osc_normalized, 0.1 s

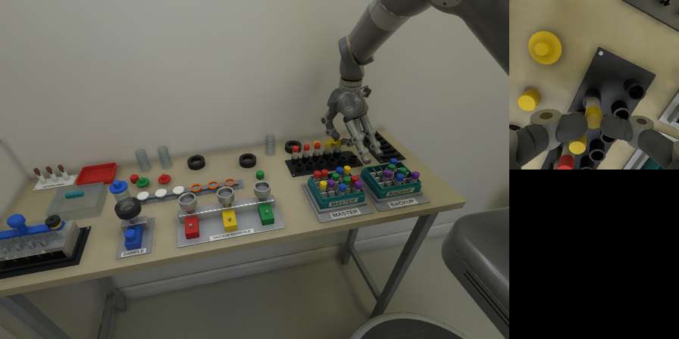R 588 163 62, 0 0 -100, -92 -40 0, 11, tips 0 -18 158, 30 121 160, 0 16 160, -30 125 157. Base. Camera -103 547 554, 77 -12 -62, -18 -98 -4

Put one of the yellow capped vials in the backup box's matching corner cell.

[0.000, 0.000, 0.000, 0.000, 0.000, 0.000, 1.00, 0.000, 0.000, 0.000, 0.000, 0.000, 0.000, 0.000, 0.000, 0.000, 0.000, 0.000, 0.000, 0.000, 0.000, 0.000]
